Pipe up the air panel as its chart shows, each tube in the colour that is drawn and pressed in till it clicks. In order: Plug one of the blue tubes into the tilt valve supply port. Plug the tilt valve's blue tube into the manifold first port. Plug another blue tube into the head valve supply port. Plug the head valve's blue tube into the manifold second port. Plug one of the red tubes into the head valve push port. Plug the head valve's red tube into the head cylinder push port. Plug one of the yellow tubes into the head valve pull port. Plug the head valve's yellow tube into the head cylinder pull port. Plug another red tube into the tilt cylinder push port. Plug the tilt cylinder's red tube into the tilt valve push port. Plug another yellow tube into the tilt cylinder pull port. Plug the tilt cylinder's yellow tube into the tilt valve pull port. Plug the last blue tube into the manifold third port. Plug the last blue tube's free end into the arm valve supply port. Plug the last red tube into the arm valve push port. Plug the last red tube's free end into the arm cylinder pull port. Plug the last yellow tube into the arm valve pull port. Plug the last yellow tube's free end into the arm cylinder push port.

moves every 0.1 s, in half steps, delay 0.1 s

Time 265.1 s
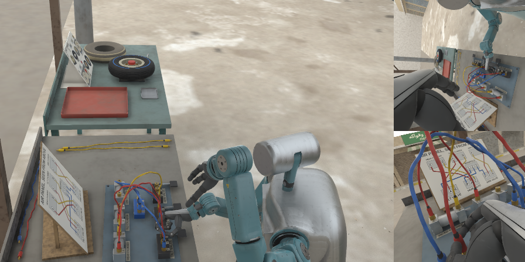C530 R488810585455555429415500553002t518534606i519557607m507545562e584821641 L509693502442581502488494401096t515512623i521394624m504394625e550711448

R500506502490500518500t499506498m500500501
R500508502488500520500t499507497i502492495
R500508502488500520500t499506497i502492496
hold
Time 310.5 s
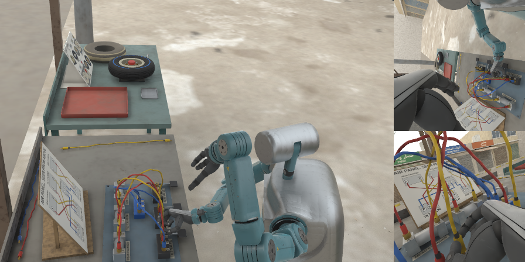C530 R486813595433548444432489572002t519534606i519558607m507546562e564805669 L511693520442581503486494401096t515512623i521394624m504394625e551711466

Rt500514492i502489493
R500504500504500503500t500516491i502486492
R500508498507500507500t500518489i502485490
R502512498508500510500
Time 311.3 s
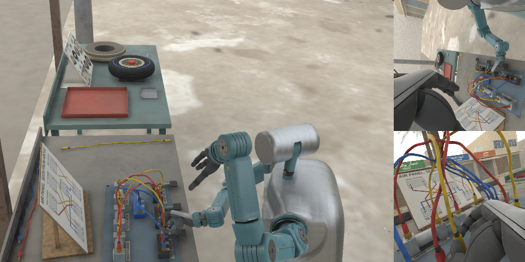C530 R486814594429546447433480571001t520535606i519558607m507545563e565806668 L511693520442581503486494401096t515512623i521394624m504394625e551711466

R502526500506500503500t500516491
R502528500504500501500
R502532500
R502532500
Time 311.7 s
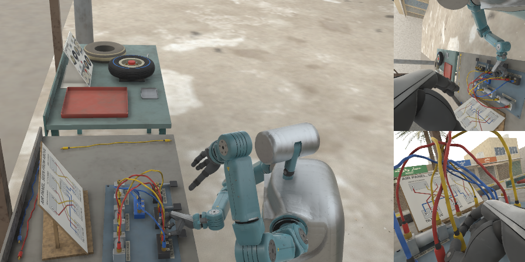C530 R486815594427545448434474571000t522536605i520559607m507545563e565806668 L511693520441581503486494401096t515512623i521394624m504394625e551711465

hold
hold
hold
R500528502494500491500
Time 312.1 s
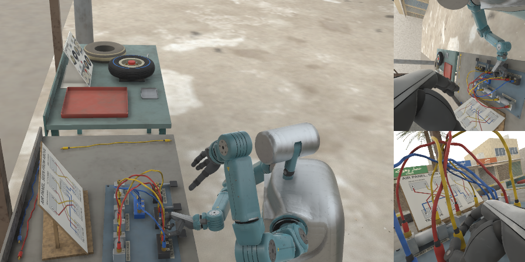C530 R486815594427545448434474570000t523537604i520559607m507545563e565807668 L511693520442581503486494401096t515512623i521394624m504394625e551711465

R499528504489500486500
R499528504490500488500
R500522502497500493500
R500524500
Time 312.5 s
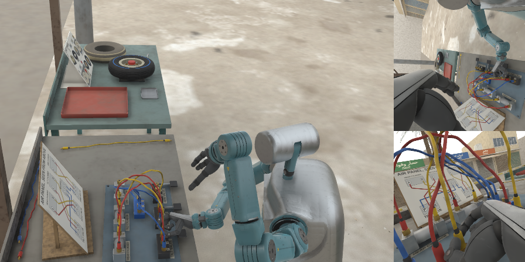C530 R486817594430546445433482572000t523537605i519559607m507545563e566807668 L511693520442581503486494401096t515512623i521394624m504394625e551711466

R500526500
hold
R498502500500500500500
R500502500500500498500
hold
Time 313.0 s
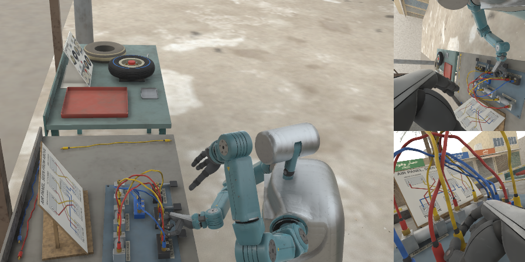C530 R486816594430546446433482572000t523537605i519559607m507545563e565807668 L511693520442581503486494401096t515512623i521394624m504394625e551711466

hold
hold
hold
R500502502500500498500t499512493i502486493
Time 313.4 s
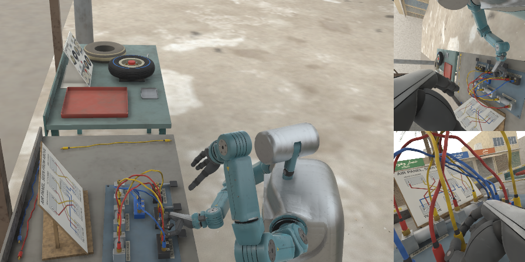C530 R486816594430546446433482572000t522537605i519559607m507545563e565807668 L511693520442581503486494401096t515512623i521394624m504394625e551711466

R500500502t499505498i500494498
R500500502t500499500i501500500
R504498503i500501500
R517486516500500498500t501499500i501502500
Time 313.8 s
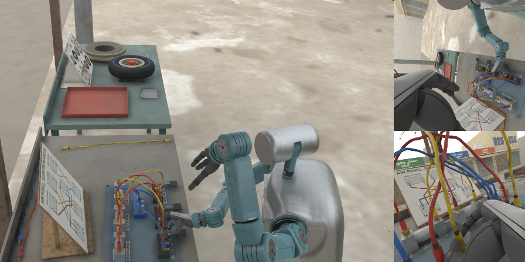C530 R486816595430547446432483572002t522535605i519560608m507545563e565807668 L511693520442581503486494401096t515512623i521394624m504394625e551711466

R534470533503502496500t500498500i500502499
R544454557509504485500t500495501i500505499m500500501e508472551
R543448574513504474500t497493500i499505500m500499505e499456559
R524456578519506465500t497494501m500498507e484448550
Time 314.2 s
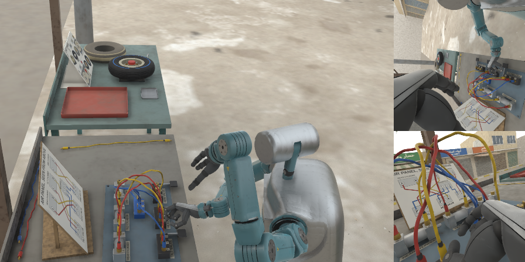C530 R493809604433554449433485572007t522532606i519564607m507545563e567804675 L511693520442581503486494401096t515512623i521394624m504394625e551711466

R503470578524506460500t497497501i499502501m500499507e473446535
R497474589527506456500t498498501m500500506e478440539
R502476606524508458500t498499500e493438547
R508480618520508461500m500500503e512440555
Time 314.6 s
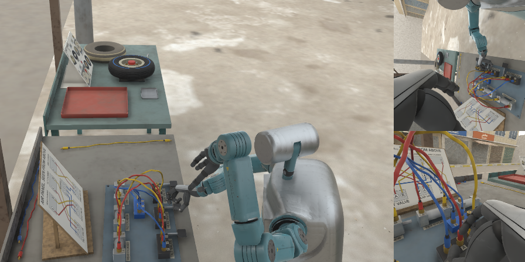C530 R496803623451579463433492573012t518527607i518567608m507543572e564793684 L511693520442581503486494401096t515512623i521394624m504394625e551711466

R512484618517508467500t499498500i499503500e526444556
R513484611516506472500t499492501i499508500e533448551
R513486600513506476500t498489502i498513502e534456543
R510490583510506482500t497485510i498516511e530466532
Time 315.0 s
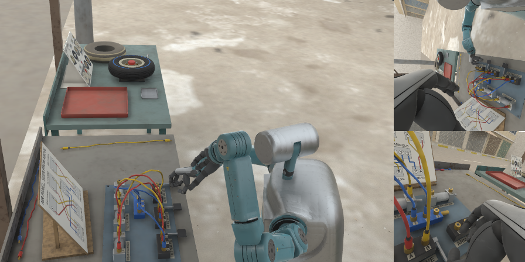C530 R499800648469592476435498576020t517522607i517572608m507543574e569780696 L511693520442581503486494401096t515512623i521394624m504394625e551711466

R508492565507504485500t499485515i499516517
R505496536t500482514i500517513
R502498513t501481508i500512506
R500500502502500500500t501485502i500509501
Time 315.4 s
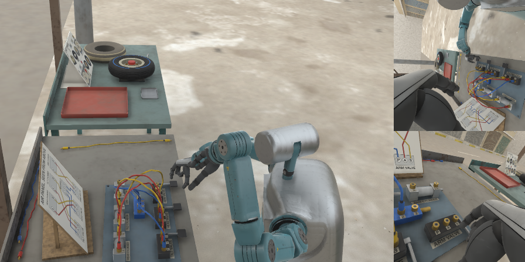C530 R501799659477595480437501578053t515501623i515595625m507543574e574775702 L511693520442581503486494401096t515512623i521394624m504394625e551711466

R500500500t500491499i500508498
Rt499495498
Rt499497499
B500498501
